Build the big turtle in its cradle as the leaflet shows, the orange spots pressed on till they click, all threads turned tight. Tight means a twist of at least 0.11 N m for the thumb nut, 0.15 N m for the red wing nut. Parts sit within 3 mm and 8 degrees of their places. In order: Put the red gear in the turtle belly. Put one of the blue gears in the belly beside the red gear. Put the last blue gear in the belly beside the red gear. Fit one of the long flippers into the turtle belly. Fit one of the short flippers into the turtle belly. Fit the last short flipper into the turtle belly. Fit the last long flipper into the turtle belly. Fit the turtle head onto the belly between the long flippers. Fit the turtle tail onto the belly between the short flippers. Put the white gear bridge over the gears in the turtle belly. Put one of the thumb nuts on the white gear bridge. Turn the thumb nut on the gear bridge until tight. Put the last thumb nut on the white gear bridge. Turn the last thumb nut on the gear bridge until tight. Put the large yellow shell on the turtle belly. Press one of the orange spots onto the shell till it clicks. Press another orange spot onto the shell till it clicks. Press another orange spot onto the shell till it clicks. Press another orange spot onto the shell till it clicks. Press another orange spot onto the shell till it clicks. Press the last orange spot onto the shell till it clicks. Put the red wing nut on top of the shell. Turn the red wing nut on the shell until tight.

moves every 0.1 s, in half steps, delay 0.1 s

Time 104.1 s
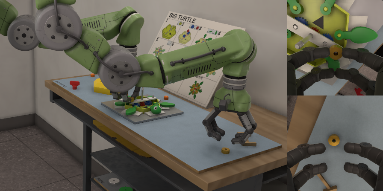C519 R560627529500600500410500543026t518479630i518521631m482522631r482479631e486576511 L490626596500600500455500411015t518516631i518485631m482493628r482508627e414572586

hold
Lt500496498i500507497
L498500499500498500500t500499499i500503499m500501500r500499500
L497500497500488500500t500501500i500499500m500499500r500501500
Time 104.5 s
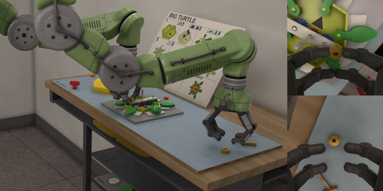C519 R560627529500600500410500543026t518479630i518521631m482522631r482479631e486576511 L490626596500600500455500411015t518516631i518485631m482493627r482507627e414572586

L496500493500446500500t500501500i500499500m500498500r500502500
L496500486500404500500t500502500i500498500m500497500r500503500
L497498482500386500500t500503500i500498500m500497500r500503500
L501498482500382500500t500505500i500495500m500493501r500507501
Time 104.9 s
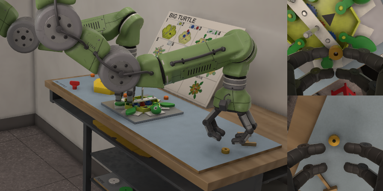C519 R560627529500600500410500543026t518479630i518521631m482522631r482479631e486576511 L489626594500600500515500401020t518519631i518483631m482491628r482510627e413575585

L506498485500382500500t500502500i500496500m500492502r500508502
L508498486500382500500i500498500m500492502r500508502
L511498489500382500500t500498500i500501500m500495502r500505502
L513498491500382500500
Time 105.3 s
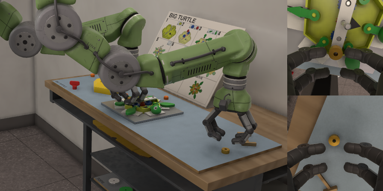C519 R560627529500600500410500543026t518479630i518521631m482522631r482479631e486576511 L491626591500600500580500440026t518521631i518479631m482483629r482517629e415577585

L514498496500382500500m500498501
L515498498501388498500r500501501
L508498500500432500500
L500498500500476500500
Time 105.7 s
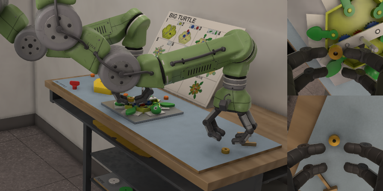C519 R561627529500600500410500543026t518479630i518521631m482522631r482479631e486576511 L495626590500600500598500518023t518520631i518481631m482481630r482519630e419580585

hold
hold
Lt500497500i500503500m500503500r500497500
L498498499500502500500t500495500i500505500m500505500r500495500
Lt500495500i500505500r500495500
